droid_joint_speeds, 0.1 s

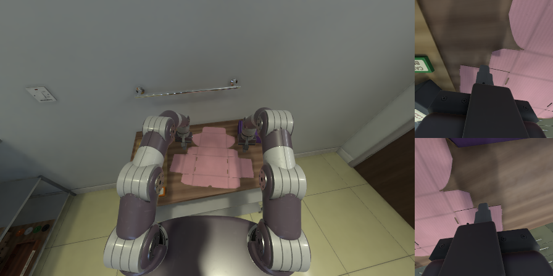R joints 3 52 4 81 -5 42 6, 547 -228 59, 0 -6 -100, -8 -99 6, 0. L joints -7 52 15 64 -5 49 5, 572 144 53, 0 7 -100, -9 -99 -7, 0. Torso joints 680. Base. Head 0 48. Camera 23 0 754, 67 0 -75, 0 -100 0

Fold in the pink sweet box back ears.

[-0.08, 0.33, 0.05, -0.24, -0.14, -0.11, 0.29, 1.00, 0.03, 0.38, -0.07, -0.31, 0.00, 0.01, -0.03, 1.00, -0.002, 0.000, 0.000, 0.00, 0.00, 0.00]
